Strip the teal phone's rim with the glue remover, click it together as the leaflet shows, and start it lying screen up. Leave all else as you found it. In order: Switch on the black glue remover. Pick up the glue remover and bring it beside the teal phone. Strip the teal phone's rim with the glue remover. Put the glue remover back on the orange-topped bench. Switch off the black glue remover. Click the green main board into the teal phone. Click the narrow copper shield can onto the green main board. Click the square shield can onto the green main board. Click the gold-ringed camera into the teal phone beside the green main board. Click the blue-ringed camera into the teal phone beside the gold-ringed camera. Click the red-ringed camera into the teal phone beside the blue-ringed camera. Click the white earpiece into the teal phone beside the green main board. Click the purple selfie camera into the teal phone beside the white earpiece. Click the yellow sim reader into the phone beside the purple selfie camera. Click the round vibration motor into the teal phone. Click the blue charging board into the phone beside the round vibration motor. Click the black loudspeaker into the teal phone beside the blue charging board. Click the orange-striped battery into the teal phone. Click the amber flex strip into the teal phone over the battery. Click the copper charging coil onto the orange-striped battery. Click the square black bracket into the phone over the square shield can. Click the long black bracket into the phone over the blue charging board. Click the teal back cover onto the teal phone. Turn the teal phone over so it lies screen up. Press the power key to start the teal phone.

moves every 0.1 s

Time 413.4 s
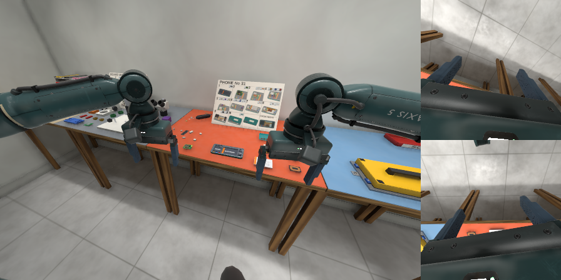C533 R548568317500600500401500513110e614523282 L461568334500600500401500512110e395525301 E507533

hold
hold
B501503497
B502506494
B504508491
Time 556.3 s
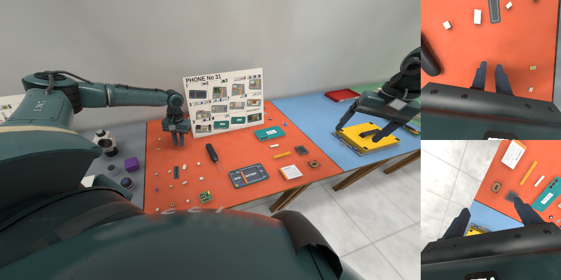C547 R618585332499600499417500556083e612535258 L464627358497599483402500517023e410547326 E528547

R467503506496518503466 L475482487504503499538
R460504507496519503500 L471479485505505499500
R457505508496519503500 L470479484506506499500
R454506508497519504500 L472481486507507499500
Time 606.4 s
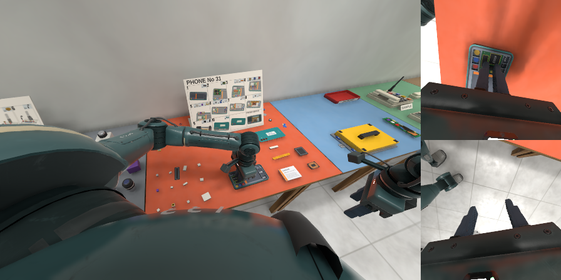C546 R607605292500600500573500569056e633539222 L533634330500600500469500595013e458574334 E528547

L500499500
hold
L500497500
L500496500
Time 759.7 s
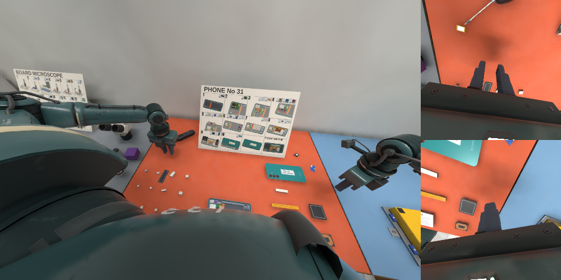C547 R611618302500600502592499540000e624543230 L449629353500600501598500478023e392548312 E528547

L466504535500502501500
L470508531
L476511525500502500500
L484514516
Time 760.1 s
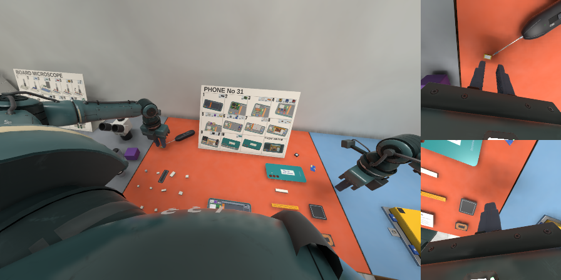C547 R611618302500600502592499540000e624543230 L437633365500600500597500476023e393548313 E528547

L492514508500501500500
L497509503
hold
hold
hold
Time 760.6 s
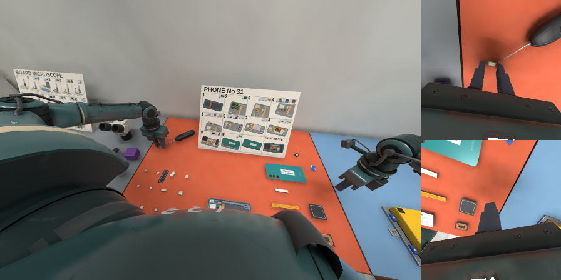C547 R611618302500600502592499540000e624543230 L436636366500600500597500475023e394550313 E528547

L501502499
L501503499501500500500
L501504500
L501504500501500500500
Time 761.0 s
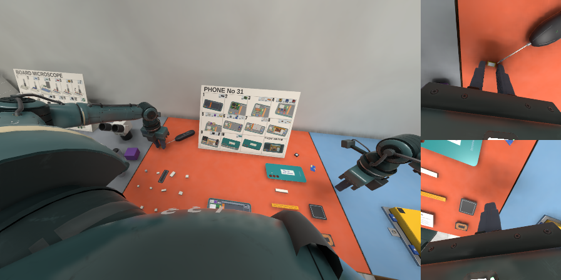C547 R611618302500600502592499540000e624543230 L436637366500600501597500475023e394550313 E528547

L501504500
L500503500
hold
hold
hold
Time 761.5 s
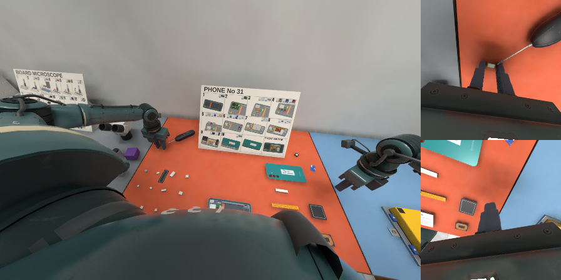C547 R611618302500600502592499540000e624543230 L437638366500600501597500475023e394551314 E528547

L500500500501500500497
hold
L500500500500500500497
hold
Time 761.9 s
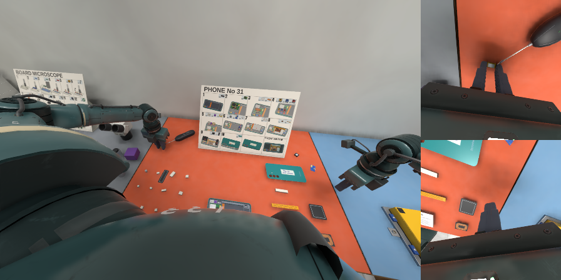C547 R611618302500600502592499540000e624543230 L437638366500600502597500475017e394551313 E528547

L500500500500500500497
L500500500e501496502
L500500500500500500497
hold
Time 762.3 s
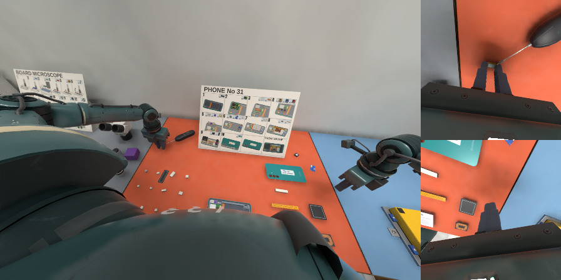C547 R612618304500600502591499541000e626543232 L437638366500600502597500476015e395550313 E528547

hold
hold
L502491498
L505482495
L515478486
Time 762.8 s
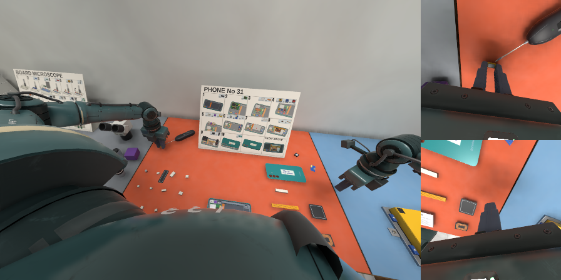C547 R611618302500600502592499540000e624543229 L438635365500600502597500475015e393548313 E528547

L525481476
L533487468500499500500
L537493464499498500500
L539498462499498500500
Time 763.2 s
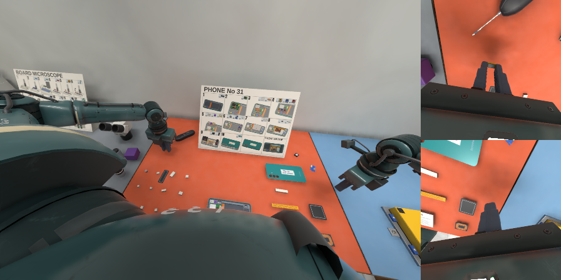C547 R612618304500600502591499541000e626543232 L450629353500600502597501477015e393547312 E528547

L540500461499498500500
L539500461499498500500
L539500461
L539500462499498500500
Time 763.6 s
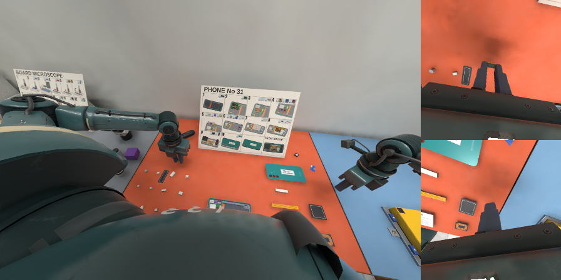C547 R611618302500600502592499540000e624543230 L466629337500600501598501478015e397552317 E528547

L539500462e524516517
L540500461499498499500e528516518
L539500461
L539500461499498500500
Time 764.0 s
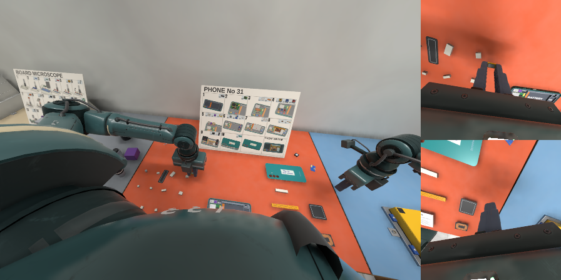C547 R612618304500600502591499541000e626543232 L483629321500600501598500482015e410559323 E528547

L539500462
L539501462500498500500
L537503463500498500500
L532506467499498500500
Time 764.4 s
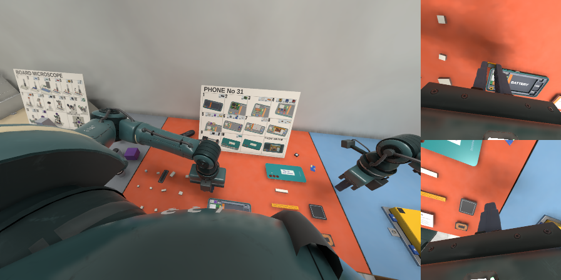C547 R612618304500600502591499541000e626543232 L499629306500600501599500485015e428570328 E528547

L526510474499498500500
L517513484
L509514491500499500500
L503510496
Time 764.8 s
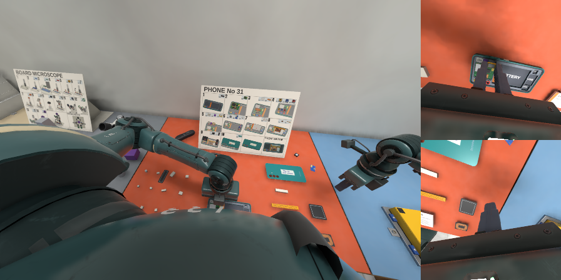C547 R612618304500600502591499541000e626543232 L507634298499600500599501487015e439577328 E528547

hold
hold
hold
L500501501
L500502501501500499500
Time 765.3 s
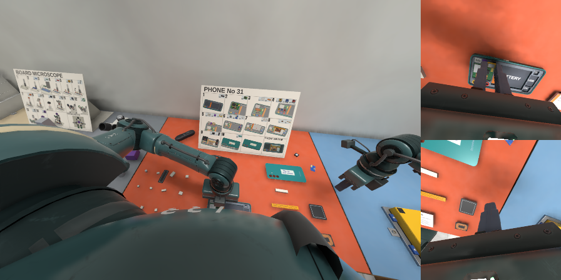C547 R611618302500600502592499540000e624543230 L506636297499600500599500486015e438577328 E528547

L500503501
L500503500501500499500
L500503500501500500500
L500503500
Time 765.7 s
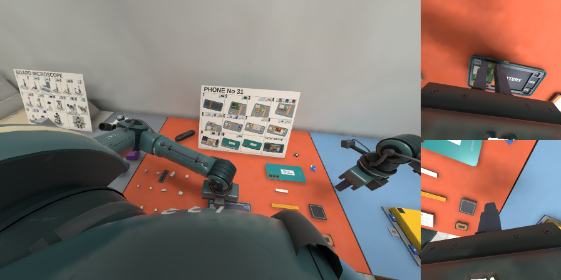C547 R611618302500600502592499540000e624543230 L506637297500600502599500486015e438578327 E528547

hold
hold
hold
L500500500500500500505
hold
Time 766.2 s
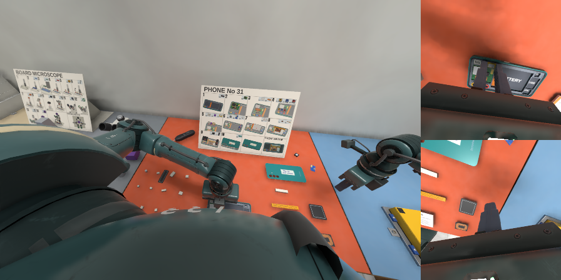C547 R611618302500600502592499540000e624543230 L506637297500600502599500486019e438578327 E528547

hold
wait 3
L500499500
L500496500
L500495500
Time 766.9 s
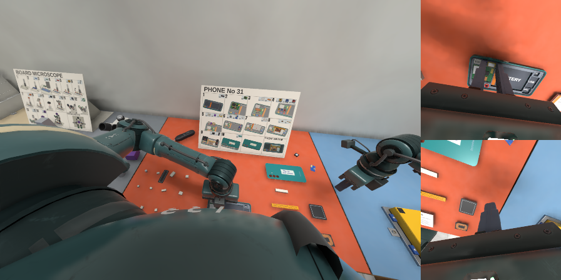C547 R611618302500600502592499540000e624543230 L506636297500600502599500486020e438578327 E528547

hold
hold
hold
L500500500500500500480
hold
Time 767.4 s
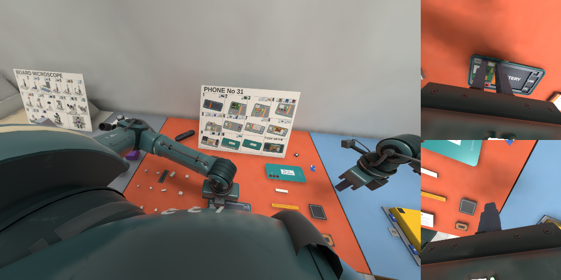C547 R611618302500600502592499540000e624543230 L506636297500600502599500486014e438577327 E528547

hold
hold
hold
hold
L499502500
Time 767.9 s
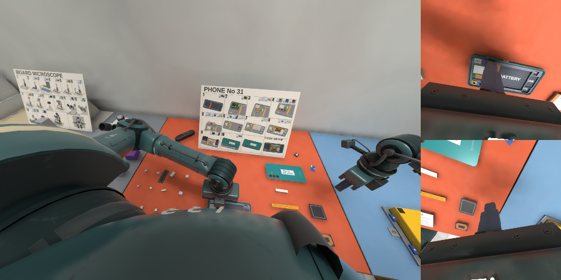C547 R611618302500600502592499540000e624543230 L506636297500600502599500486000e438577327 E528547

L498504500
L498506500500499500500
L499507500
L499507499
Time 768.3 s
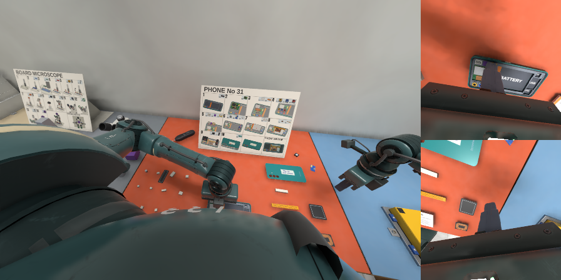C547 R611618302500600502592499540000e624543230 L506637297501600502599500487000e438578327 E528547

L499509499
L499509499
hold
hold
L499501500
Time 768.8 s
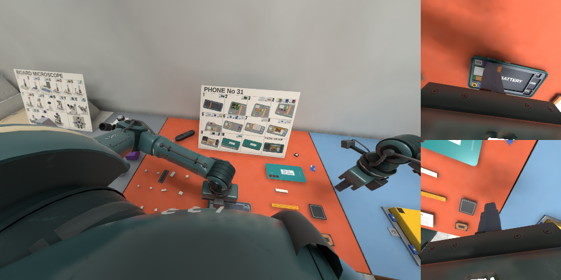C547 R611618302500600502592499540000e624544230 L506637298501600502599500487000e438578327 E528547

L500494500
L500493500
L501495500
hold
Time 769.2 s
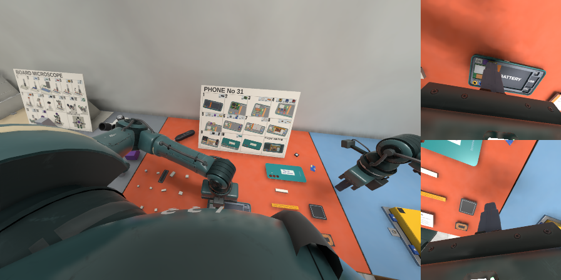C547 R612618304500600502591499541000e626543232 L507635298500600502599500488000e438577327 E528547

hold
L496492501500500500517
L491485503
L479484509
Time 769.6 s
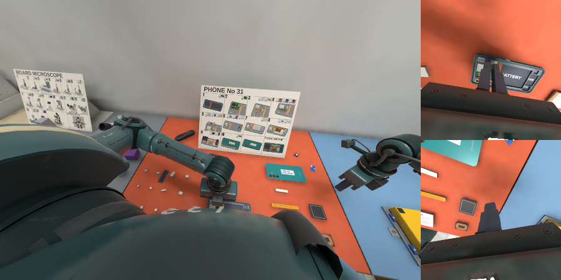C547 R612618304500600502591499541000e626543232 L505632298500600502599500488010e436576328 E528547

L468488514500499500500
L457494517500498500500
L453498519500497500500
L451500519500497500500
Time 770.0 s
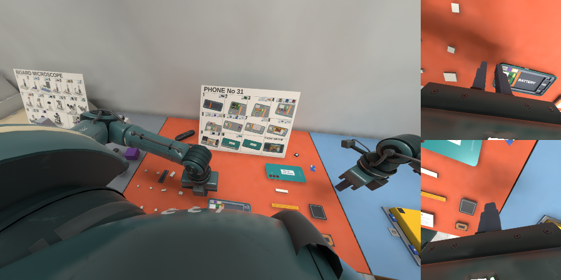C547 R611618302500600502592499540000e624543230 L488629304501600502599500489017e417567325 E528547

L451500520500497500500
L451500520499497500500
L451500520499497501500
L450501520500497501500
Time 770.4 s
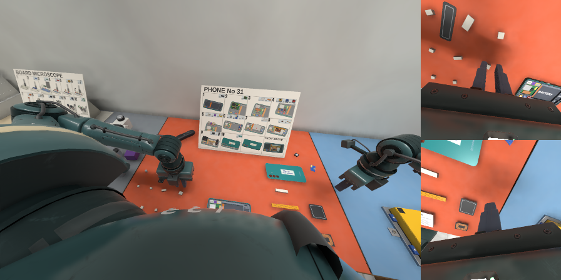C547 R611618302500600502592499540000e624543230 L468629313500600501600500494017e396553315 E528547

L450501520500497500500
L451500520500497500500
L451500520500497501500
L452501519500497501500
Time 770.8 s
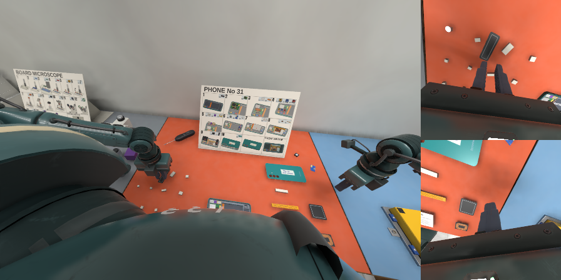C547 R611618302500600502592499540000e624543230 L447629321500600501600500498017e384540301 E528547

L453502519500497500500
L459504516500497500500
L467507513
L478510509499498500500
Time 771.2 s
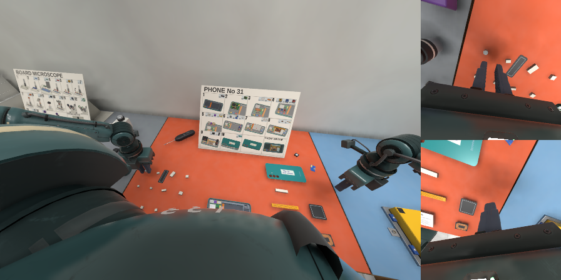C547 R611618302500600502592499540000e624543230 L430631328500600501600500502017e380532294 E528547

L487511505499498500500
L494508502
hold
hold
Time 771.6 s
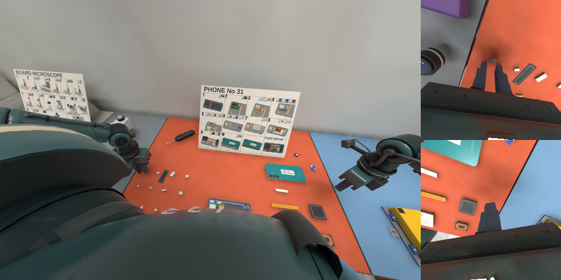C547 R611618302500600502592499540000e624543230 L426634329500600500600500504017e380532294 E528547

L501500500
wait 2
L502501502501500500500
L503502504
L503504504502499501500
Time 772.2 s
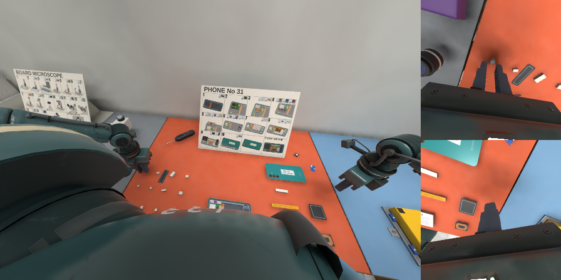C547 R611618302500600502592499540000e624543230 L427634330500600501600500503017e380533295 E528547

L502505503
L501505501501500500500
L500504501
L500503500
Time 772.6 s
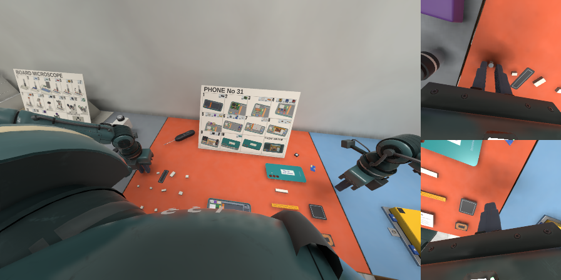C547 R612618304500600502591499541000e626543232 L428636331500600502600500505017e382534295 E528547

hold
hold
hold
L500500500500500500497
hold
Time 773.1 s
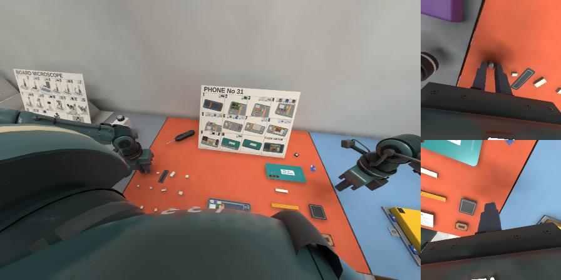C547 R611618302500600502592499540000e624543230 L428636331500600502600500504014e381535296 E528547

L500500500500500500497
hold
L500500500500500500497
hold
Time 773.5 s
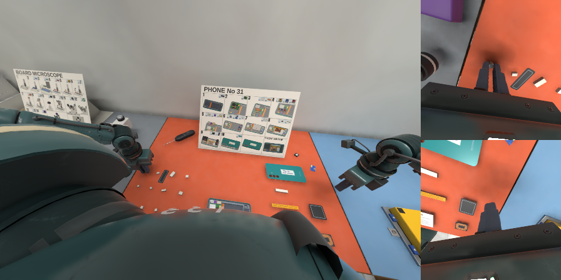C547 R611618302500600502592499540000e624543230 L428636331500600502600500504009e381535296 E528547

hold
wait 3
L503491499
L508483497
L521481493
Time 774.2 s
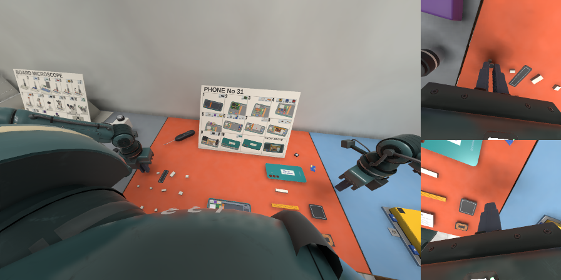C547 R611618302500600502592499540000e624543229 L429633330500600502600500504009e380533295 E528547

L534485488500501500500
L544491485500502500500
L549496483499502500500
L551499482499502500500
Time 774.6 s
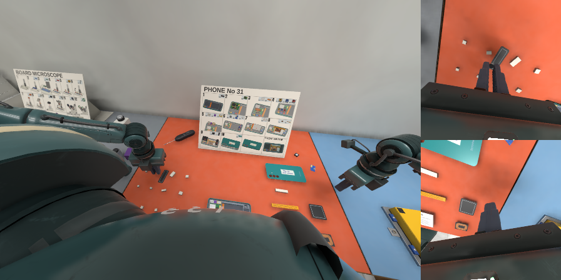C547 R612618304500600502591499541000e626543232 L446629325500600502600500503009e384539300 E528547

L552500481499503500500e525532533
L551500482e530530534
L552500482500503500500e536530535
L551500481
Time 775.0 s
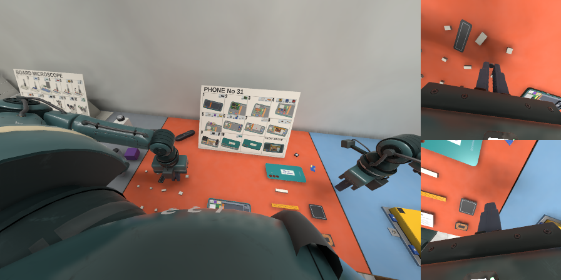C547 R611618302500600502592499540000e624543230 L467629317499600502600501498009e396553315 E528547

L552500481500502500500
L551500482500502499500
L551500482499503499500
L551500482499503500500
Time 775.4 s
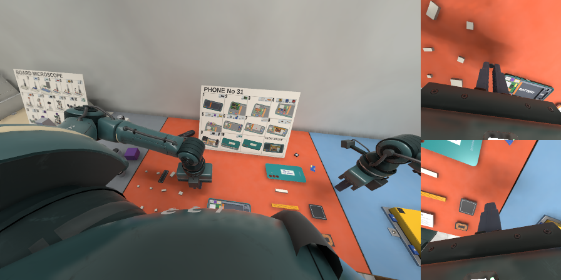C547 R612618304500600502591499541000e626543232 L489629309500600501600500496009e417565325 E528547

L552500482500503500500
L551500482500502500500
L550500482500502500500
L551501482500502499500
